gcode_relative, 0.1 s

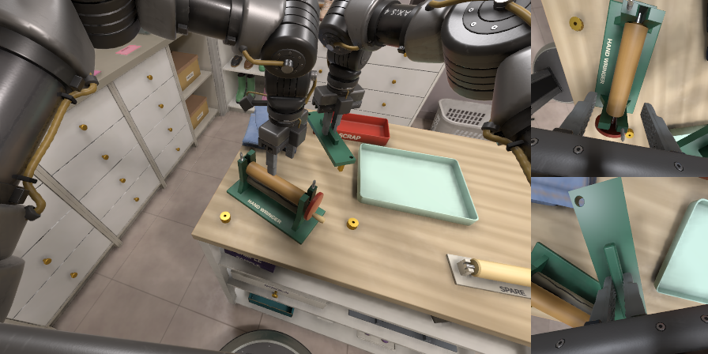R 659 -116 188, -1 0 -100, 32 -95 -1, 13. L 514 9 197, -1 0 -100, 84 -55 -1, 62. Base. Camera 128 7 589, 64 7 -76, 10 -99 0

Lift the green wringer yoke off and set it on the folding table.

T1 G91 G1 X3.1 Y-3.4 Z-21.9 A-0.4 B0.0 C-1.8 S0.1
T2 G91 G1 X0.3 Y-1.4 Z-0.8
